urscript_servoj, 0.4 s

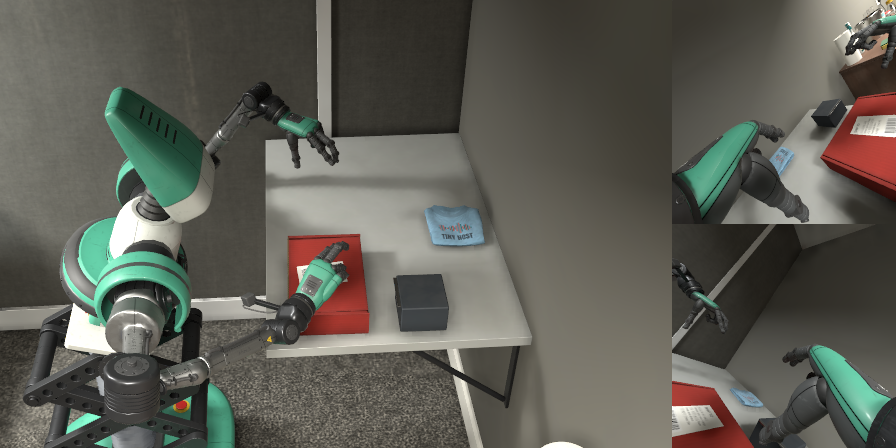R joints 30 104 -17 135 66 23 34, 499 -133 202, 48 71 -51, 38 36 85, 96, tips 15 -11 123, 24 103 125, 6 106 125, -10 41 66, -22 39 60. L joints 42 60 20 128 89 -80 3, 491 258 229, 34 -24 -91, -74 52 -42, 96, tips 15 12 123, 24 -106 124, 6 -106 125, -10 -40 66, -21 -39 60. Torso joints 104. Base. Camera 376 -1496 1381, 8 79 -61, 100 -10 0
servoj([0.5175, 1.8166, -0.2937, 2.3615, 1.1604, 0.3936, 0.6019]) # right
rq_move(0) # right
set_thumb([0.015, -0.011, 0.123]) # right
set_index([0.024, 0.103, 0.125]) # right
set_middle([0.006, 0.106, 0.125]) # right
set_ring([-0.010, 0.041, 0.066]) # right
set_little([-0.022, 0.039, 0.060]) # right
servoj([0.7273, 1.0502, 0.3471, 2.2302, 1.5446, -1.3942, 0.0532]) # left
rq_move(0) # left
set_thumb([0.015, 0.012, 0.123]) # left
set_index([0.024, -0.106, 0.124]) # left
set_middle([0.006, -0.106, 0.125]) # left
set_ring([-0.010, -0.040, 0.066]) # left
set_little([-0.021, -0.039, 0.060]) # left
set_torso([0.104])
set_base([0.000, 0.000, 0.0000])

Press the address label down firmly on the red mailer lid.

servoj([0.5994, 1.8857, -0.2400, 2.3066, 1.2348, 0.2771, 0.6364]) # right
set_thumb([0.015, -0.012, 0.123]) # right
set_index([0.024, 0.106, 0.125]) # right
set_middle([0.006, 0.107, 0.125]) # right
set_ring([-0.010, 0.041, 0.065]) # right
set_little([-0.021, 0.039, 0.060]) # right
set_index([0.024, -0.105, 0.125]) # left
set_base([0.000, 0.000, -0.0001])
